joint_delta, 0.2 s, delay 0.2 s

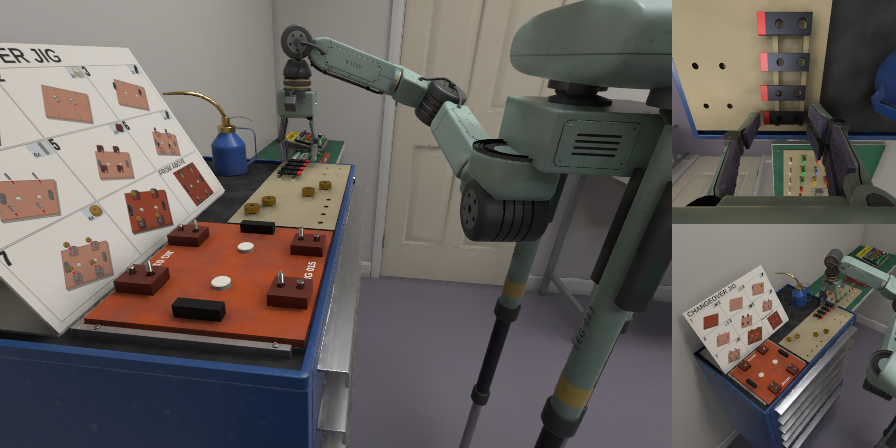R joints 83 109 -70 92 -69 108 -74, 634 -268 40, 0 0 -100, 100 0 0, 61. Torso joints 575. Base. Camera 448 582 260, 9 -90 -43, -99 -11 3

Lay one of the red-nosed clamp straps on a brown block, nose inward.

R500499499501499499500481 B500500500
